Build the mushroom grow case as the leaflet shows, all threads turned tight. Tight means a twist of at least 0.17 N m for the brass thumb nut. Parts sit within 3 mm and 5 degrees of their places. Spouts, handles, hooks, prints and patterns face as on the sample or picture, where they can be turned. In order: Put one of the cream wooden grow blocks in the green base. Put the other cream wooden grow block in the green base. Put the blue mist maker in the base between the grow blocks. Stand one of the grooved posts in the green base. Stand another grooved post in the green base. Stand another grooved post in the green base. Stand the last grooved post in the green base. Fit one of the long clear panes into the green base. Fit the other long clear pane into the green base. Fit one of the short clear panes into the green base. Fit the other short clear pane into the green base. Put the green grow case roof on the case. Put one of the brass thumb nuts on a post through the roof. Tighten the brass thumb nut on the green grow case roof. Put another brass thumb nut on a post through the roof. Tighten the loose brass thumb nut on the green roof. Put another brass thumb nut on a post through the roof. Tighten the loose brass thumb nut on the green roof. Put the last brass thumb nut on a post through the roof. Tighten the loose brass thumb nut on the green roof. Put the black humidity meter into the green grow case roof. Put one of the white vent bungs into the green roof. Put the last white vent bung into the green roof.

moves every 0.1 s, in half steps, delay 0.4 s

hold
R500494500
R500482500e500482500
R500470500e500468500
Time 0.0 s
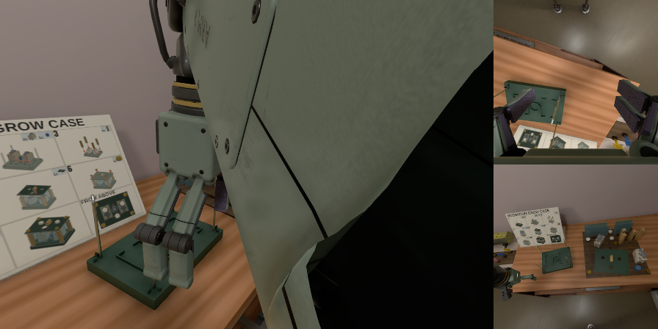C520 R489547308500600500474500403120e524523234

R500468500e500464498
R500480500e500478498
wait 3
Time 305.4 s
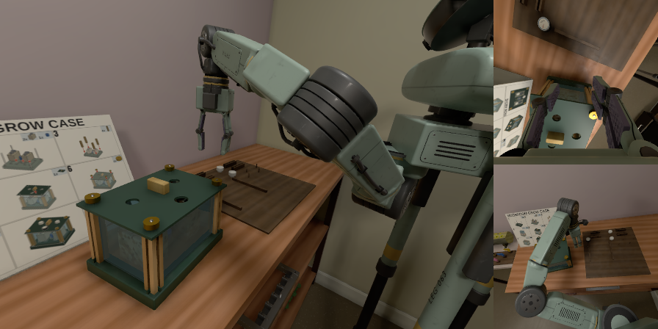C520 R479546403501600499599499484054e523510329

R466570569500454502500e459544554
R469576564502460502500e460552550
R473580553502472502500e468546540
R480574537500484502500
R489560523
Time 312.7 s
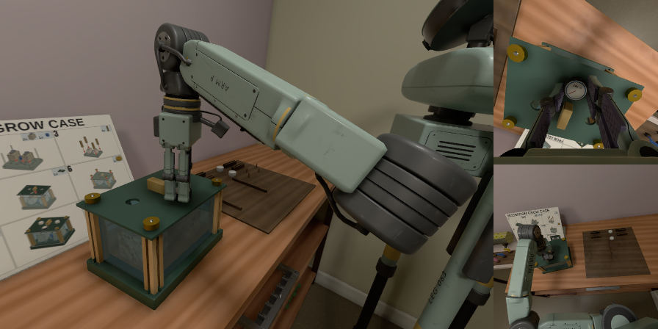C520 R471555355500600500493500400037e540525305

R500528500e507498496
R500534500e503510493
hold
hold
hold
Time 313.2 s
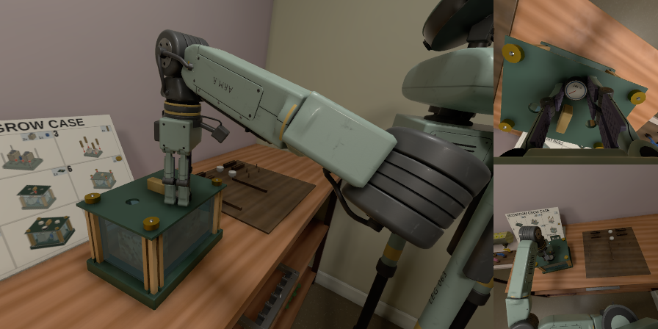C520 R471557355499600500493500400037e541522305

R500524500
R500514500
R500506500
R500498500
R500496500
hold
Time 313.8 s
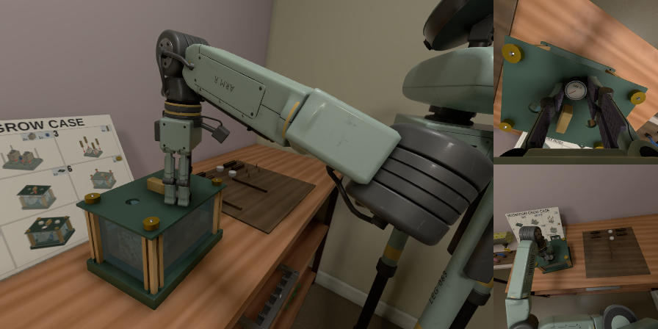C520 R471557355499600500493500400037e542522305

hold
R500500500
hold
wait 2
R500500500500500500512
hold
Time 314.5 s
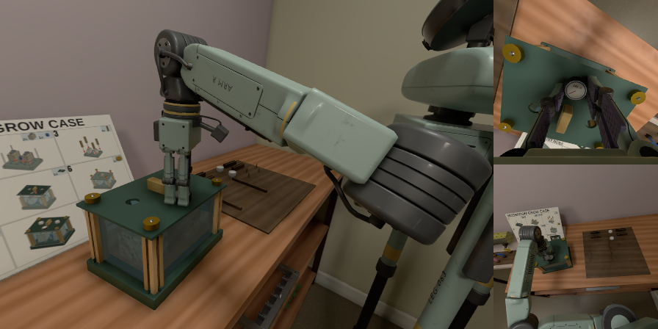C520 R471557355500600500493500400037e542522305

hold
hold
hold
hold
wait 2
R500480500
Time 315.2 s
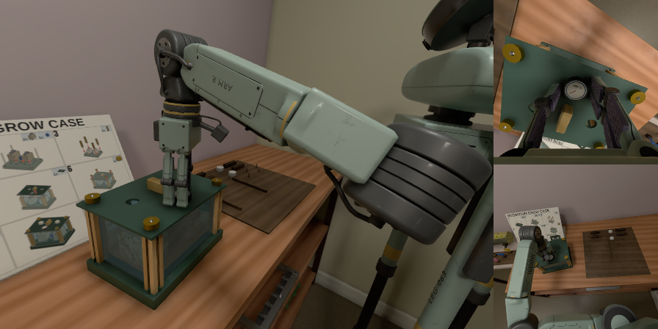C520 R471557355500600500493500400049e542522305

R501460504
R504448518
R508448537500500500497
R515460566500494500500
R520476590500484500500
R522496600500472500500e469482538
R523510603500464500500e461494537
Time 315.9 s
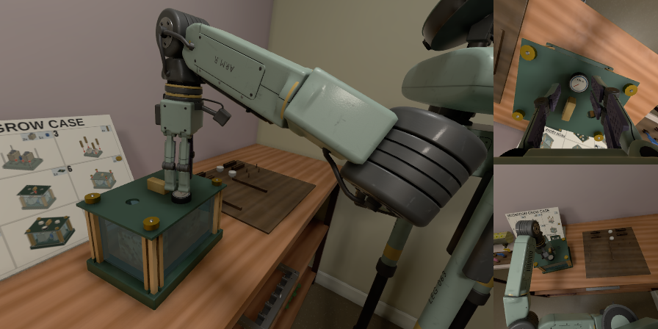C520 R472548358500600500493500400049e541518307

R522518602500456500500
R522522602500450500500e464490543
R523526603500446500500e457498546
R522528600502448500500e451510548
R522528600502448500500e450514552
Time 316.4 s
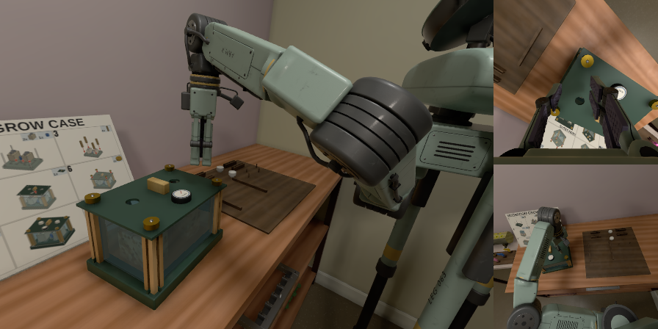C520 R477545382500600499515499401046e533513317

R520528600500446500500e446522561
R521528602500446500500e451514566
R521528602502448502500e452518570
R519526602502448502500e461508574
R516528601500448500500e464510580
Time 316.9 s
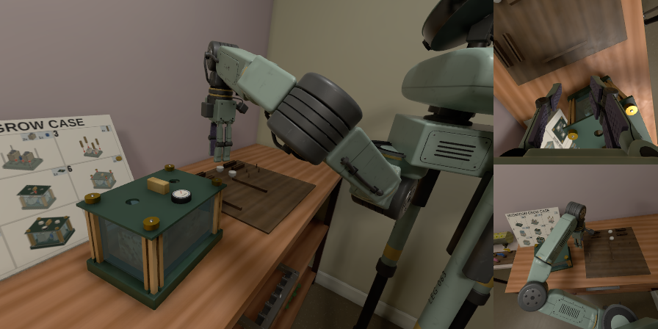C520 R483553413500600498564499423046e518513333

R516528601500446500500e465514583
R516530601502446500500e473508584
R514530599502448502500e482502586
R512530600500450502500e479522591
R510536600500458502500e482530592
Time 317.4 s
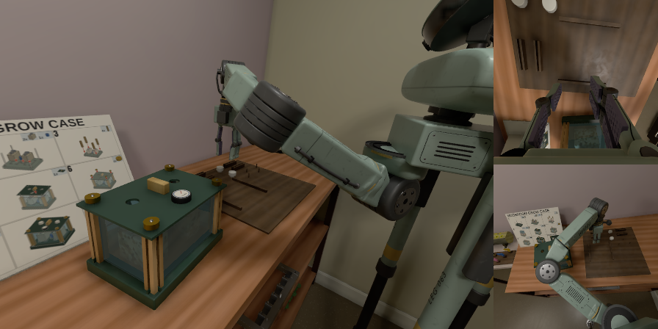C520 R488561441501600498593498463046e507517355

R509546594500468500500
R508554580502478502500
R506558562502488502500
R502552536
R499538515
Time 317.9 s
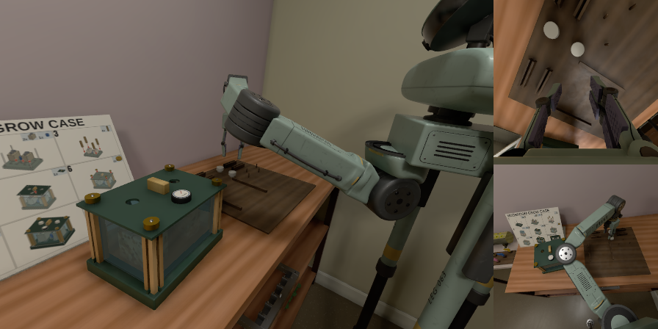C520 R491570467501600498600499503046e502521380

R498520502
hold
hold
hold
R502512500502498500500
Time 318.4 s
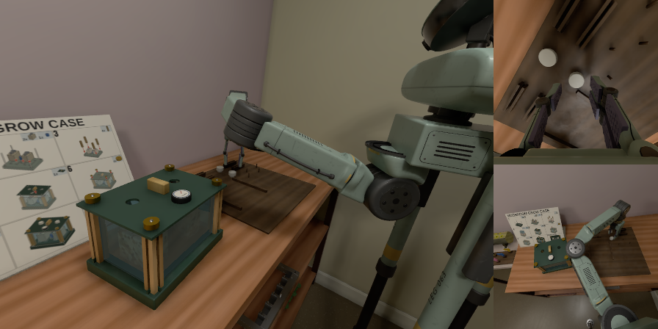C520 R492582477501600499600499508046e501526388

R504524499502498502500
R504534499
R502534500
R500530500
R500522500
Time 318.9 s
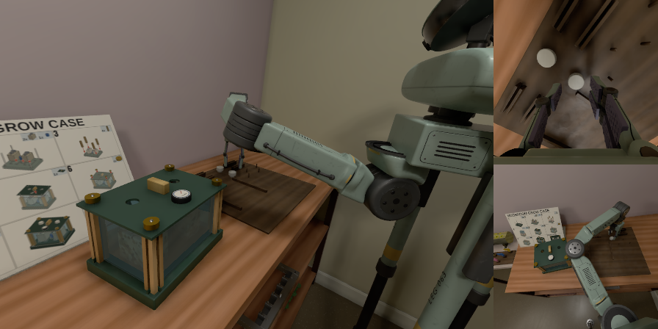C520 R492584477501600500600499509046e501527387

R500514500
hold
hold
hold
R500498500500500500474
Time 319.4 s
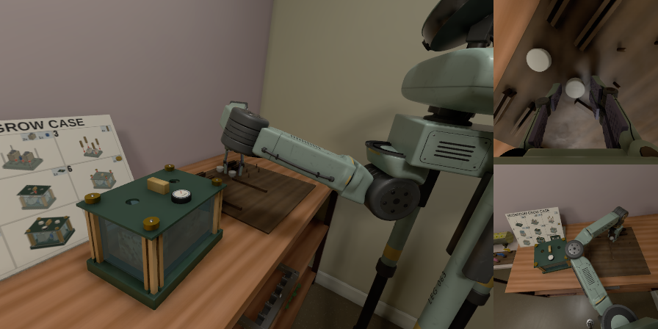C520 R492592476500600500600500509046e500530386

hold
hold
hold
hold
hold
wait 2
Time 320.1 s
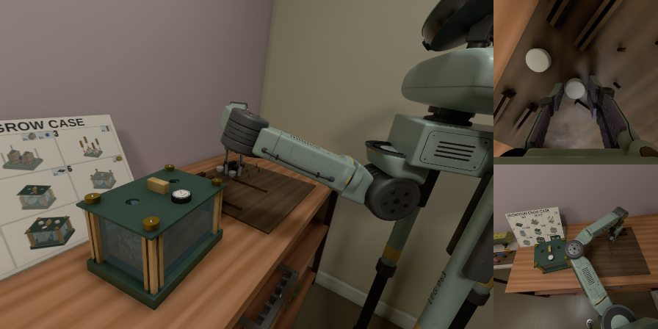C520 R492591476500600500600500509031e500530386

hold
hold
R500482498
R496462493
R492440473
R485430452
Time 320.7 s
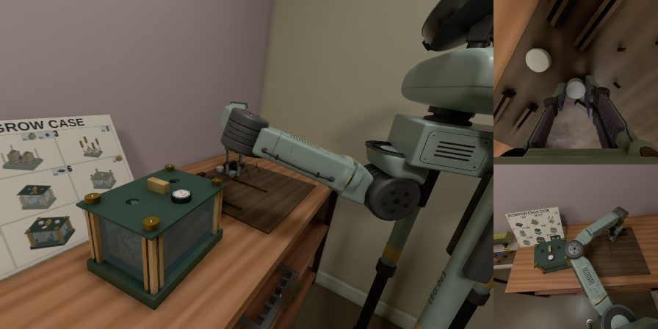C520 R492591476500600500600500509030e500530386

R479430433
R476436419
R474446411
R473454408
R471458404
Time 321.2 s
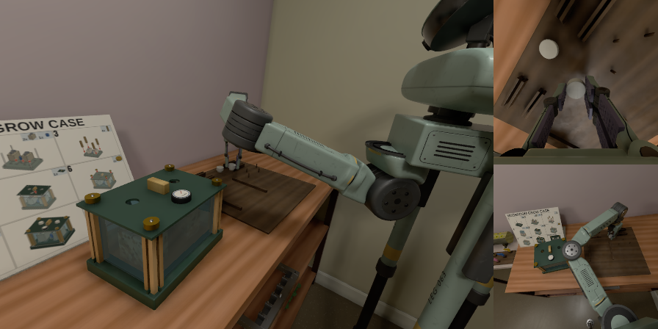C520 R490578469500600500600500509030e502523377

R471460404
R470460402
R471462404
R471462404498498498500
R469464405
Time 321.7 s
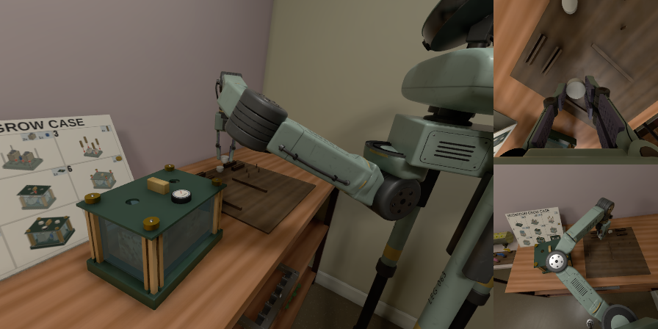C520 R484566447500600501600500509030e505519360

R468464403
R468464401
R468466401
R466468403
R464470401
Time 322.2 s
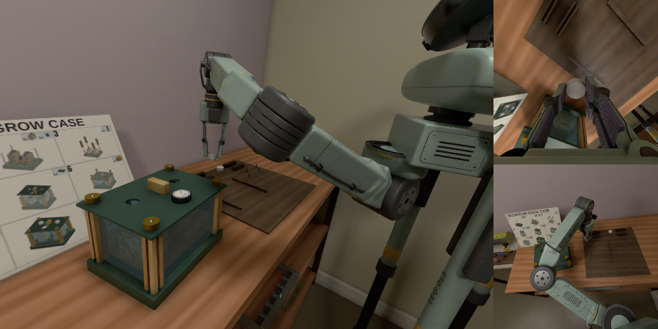C520 R475554418500600500600500510030e514517338

R464472401
R462474404
R460476404
R460482402
R458486403
